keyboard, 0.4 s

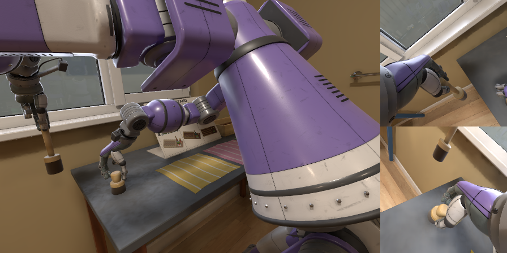R -275 270 571, 0 100 0, -92 0 39, 53, tips 15 13 124, 24 81 125, 7 81 126, -10 40 66. L -443 76 535, 0 100 0, 67 0 -74, 11, tips 15 -31 124, 23 -57 125, 6 -56 125, -10 -43 56. Base. Camera 329, -2 21 98, 100 8 0

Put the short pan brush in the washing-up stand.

R> x13 thumb 0 7 0 index 0 -7 0 middle 0 -9 0 L> x11
